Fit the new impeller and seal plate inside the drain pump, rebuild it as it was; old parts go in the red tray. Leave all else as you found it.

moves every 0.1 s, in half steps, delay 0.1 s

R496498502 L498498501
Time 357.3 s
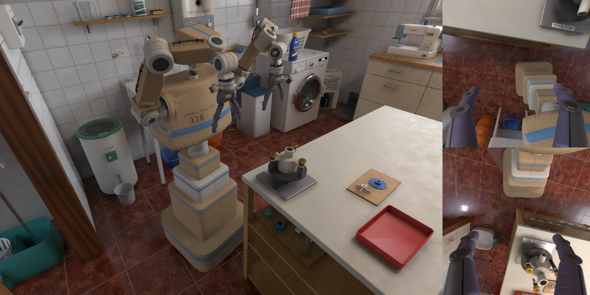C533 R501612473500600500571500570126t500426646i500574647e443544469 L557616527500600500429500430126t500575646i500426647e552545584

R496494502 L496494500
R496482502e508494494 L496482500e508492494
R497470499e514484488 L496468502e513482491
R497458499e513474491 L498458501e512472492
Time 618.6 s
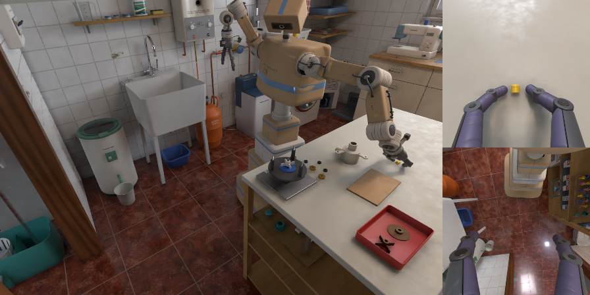C533 R505589604500600500538500408126t500426646i500574647e521524657 L689669471557575533551500414032t500525646i500477646e643578484

L506488506481500533500
L506490506481500533500
L506494506481500533500
L506496506481500533500e552472552
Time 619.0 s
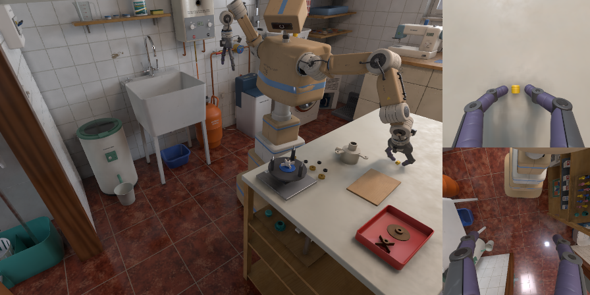C533 R505589604500600500538500408126t500426646i500574647e521524657 L690668471540589523550500414028t500523646i500478646e652565492

L506494506481500533500
L506494506481500533500
L506494506480500532500
L508496505482500531500
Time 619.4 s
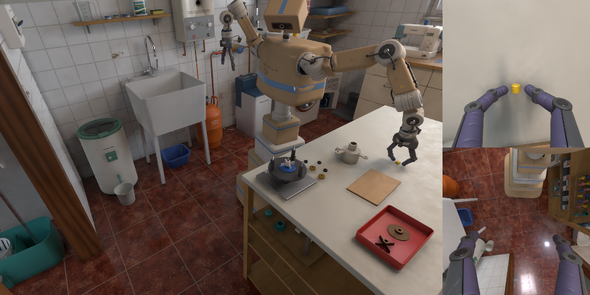C533 R505589604500600500538500408126t500426646i500574647e521524657 L690668472514599508550500414028t500523646i500478646e662559503

L508496505481500533500
L508498505481500533500
L506498506480500532500
L506498506482500531500
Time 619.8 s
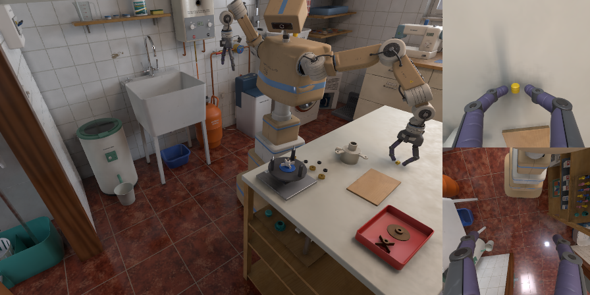C533 R505589604500600500538500408126t500426646i500574647e521524657 L691668472493600496550500414028t500523646i500478646e671561514

L506498506482500531500
L506498506480500532500
L506500506481498533500
L508502505481498533500
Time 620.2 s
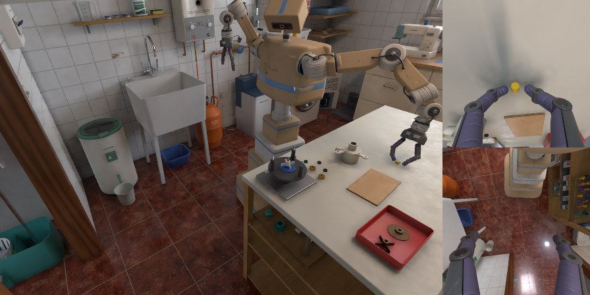C533 R505589604500600500538500408126t500426646i500574647e521524657 L691668472468593481550500414028t500523646i500478646e678568523

L507504503480500532500
L505504504483500530500
L503504505484500527500
L502504503487500520500
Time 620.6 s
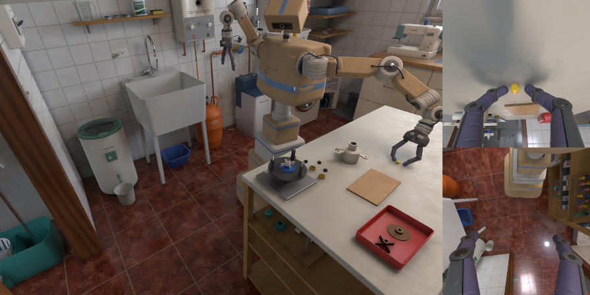C533 R505589604500600500538500408126t500426646i500574647e521524657 L692669473448580469551500414028t500523646i500478646e681582528

L500504504491500513500
L499500503497500507500t500499500i500502500
L498500501t500493498i500510497
L500500500500500500500t500487496i500518494
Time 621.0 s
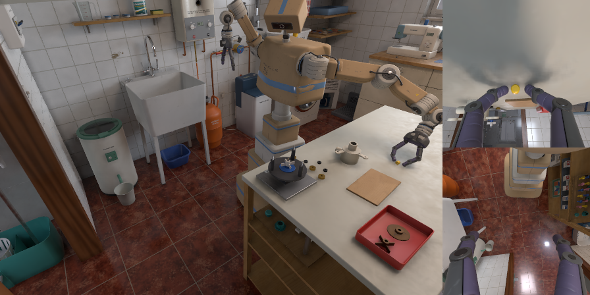C533 R505589604500600500538500408126t500426646i500574647e521524657 L692670473441573465551500414026t500522646i500479646e681591528

L498500501t500486495i500520492
Lt500506502i500491503
Lt500501501i500499501
Lt500494498i500509497
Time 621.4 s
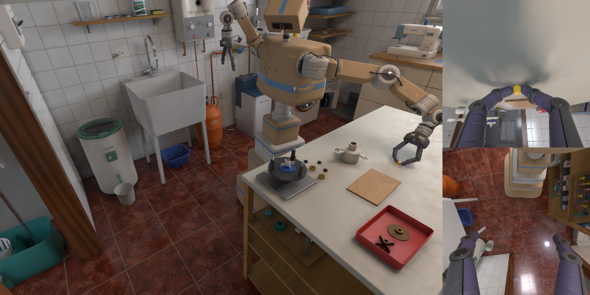C533 R505589604500600500538500408126t500426646i500574647e521524657 L692670473441573465551500414014t500517644i500486645e681591527

Lt500487495i500521491
Lt500487495i500520491
Lt500486495i500518492
hold
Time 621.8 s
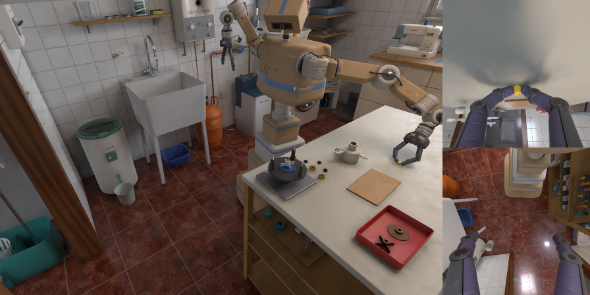C533 R505589604500600500538500408126t500426646i500574647e521524657 L692670473441573465551500414009t500516644i500490644e680591527

hold
Lt500486494i500518492
L498496501501500497500i500518492
L498490501505498492500t500491497
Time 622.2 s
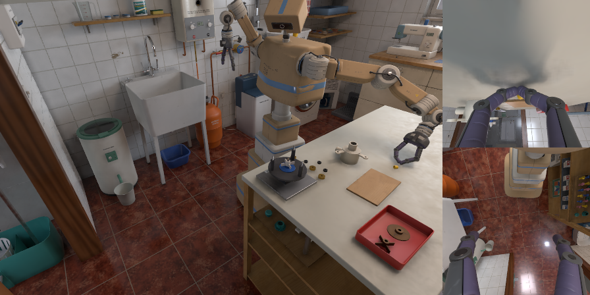C533 R505589604500600500538500408126t500426646i500574647e521524657 L692670473441573465551500414000t500509642i500497641e680591527

L498484501509498485500t500506504i500492506
L498486501508500486500t500503504i500495505
L498492501505500492500t500501503i500497504
Lt500497501i500502502
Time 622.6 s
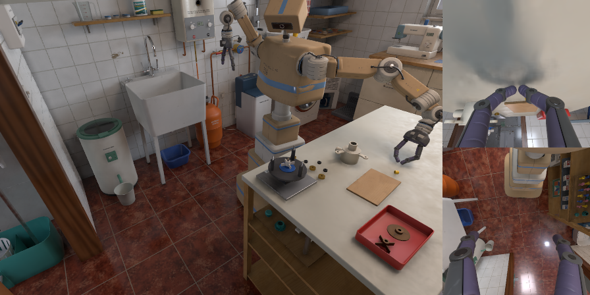C533 R505589604500600500538500408126t500426646i500574647e521524657 L692668472448579468551500414002t500512645i500493645e681584528

Lt500495500i500504500
Lt500495500i500503500
Lt500496499i500506498
Lt500495498i500508497
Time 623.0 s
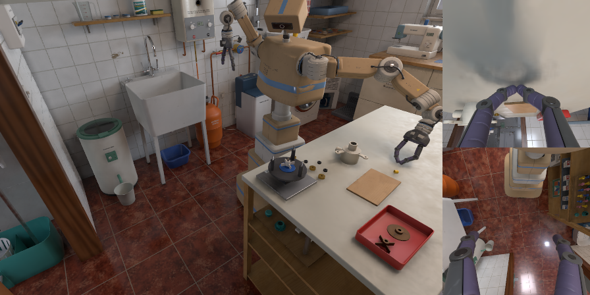C533 R505589604500600500538500408126t500426646i500574647e521524657 L692668472448580469551500414000t500508647i500494647e681583528

Lt500496498i500507497
hold
hold
hold
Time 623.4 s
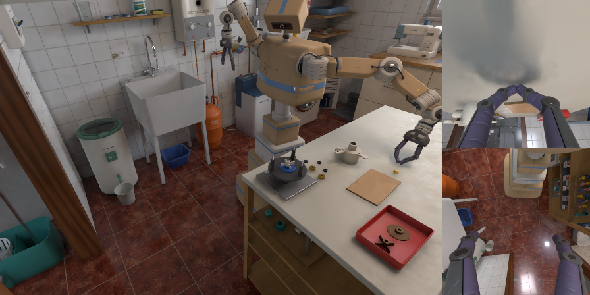C533 R505589604500600500538500408126t500426646i500574647e521524657 L692668472448580469551500414000t500508646i500495647e681583528

Lt500497498
L499494503i500505497
L498478501505502492500t500502499i500500499
L498460501509504485500t500511500i500488500
L497442502514508477500t500517500i500480500
L498432501517508468500t500515500i500481500
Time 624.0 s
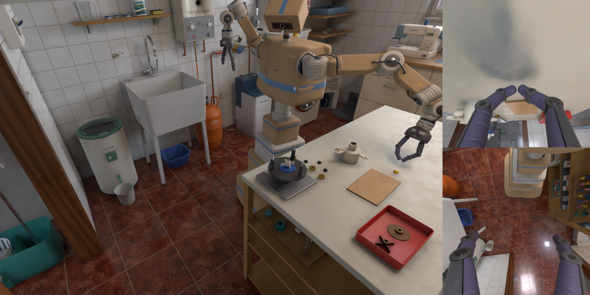C533 R505589604500600500538500408126t500426646i500574647e521524657 L692663472454585474550500413007t500514646i500490646e681577528

L497430499520510464500i500488500
L496436500520510464500t500503500
L496440500517510463500i500499500
L497442502517510463500
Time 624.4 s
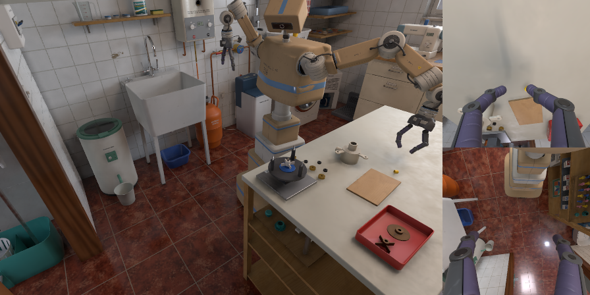C533 R505589604500600500538500408126t500426646i500574647e521524657 L692650472478597489543500410034t500526646i500475646e673556523

L499444503517510463500
L499444503517510463500
L499442503516510462500
L499440503514510463500
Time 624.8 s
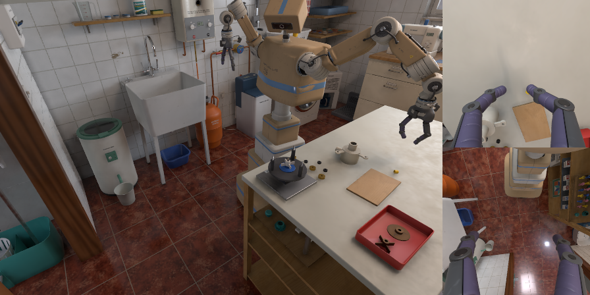C533 R505589604500600500538500408126t500426646i500574647e521524657 L693638473505600502536500407034t500526646i500475646e660541516

L500438504514510463500
L500434504513510461500
L500440504510508468500
L502452503507506477500
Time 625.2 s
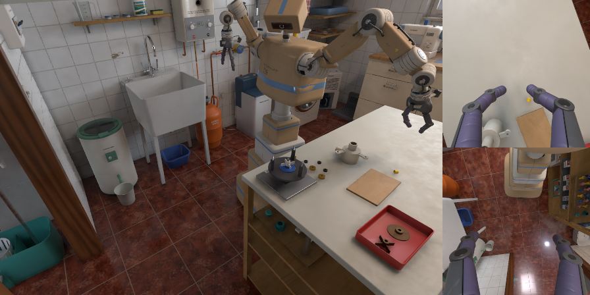C533 R505589604500600500538500408126t500426646i500574647e521524657 L693625473533594510529500404034t500526646i500475646e644531510

L502472503504504488500
L502490503
hold
hold
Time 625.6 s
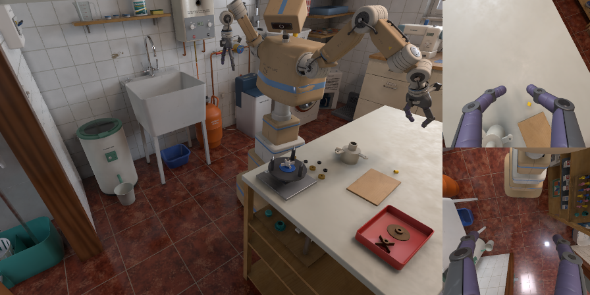C533 R505589604500600500538500408126t500426646i500574647e521524657 L693620473541590512527500404034t500526646i500475646e637529509

hold
hold
L494516494496504509500t500498500i500503500
L489538486495510518500t500492498i500511497
L483558477493516530500t500496499i500505499
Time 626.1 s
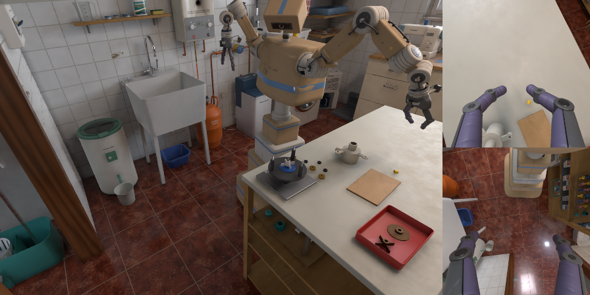C533 R505589604500600500538500408126t500426646i500574647e521524657 L693622473539592510526500403034t500526646i500475646e638529509

L478570473492520540500t500501501i500498501
L480570472493522545500
L481566474493522545500
L481564474494522546500
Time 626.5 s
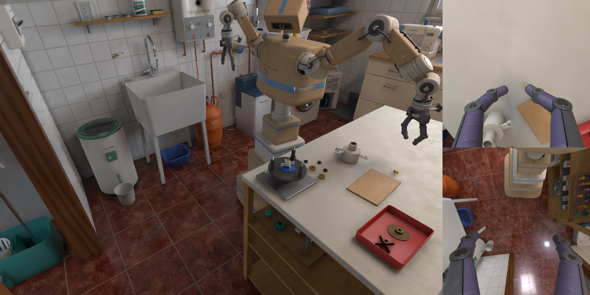C533 R505589604500600500538500408126t500426646i500574647e521524657 L687638466509600502510501401030t500524646i500477647e651537509

L481566474497522544500
L481572470499522543500
L481570470500518540500
L482554476499514529500
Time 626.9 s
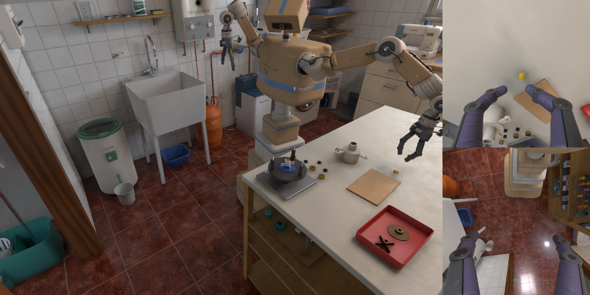C533 R505589604500600500538500408126t500426646i500574647e521524657 L682654459477597502494501400031t500524646i500477647e662556505

L486536485499510517500
L492516495
hold
hold
